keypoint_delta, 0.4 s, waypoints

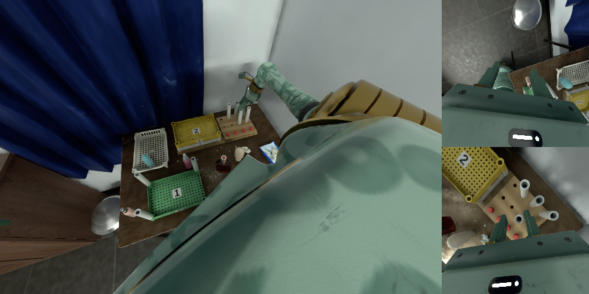R 108 537 620, -42 90 10, 23 0 97, 35. L -571 425 8, -4 100 8, 24 -7 97, 63. Base. Head -47 57. Camera 703, 0 84 55, 100 0 0

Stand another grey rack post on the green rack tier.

R502553504501501501502500501 L500500500 B500500500
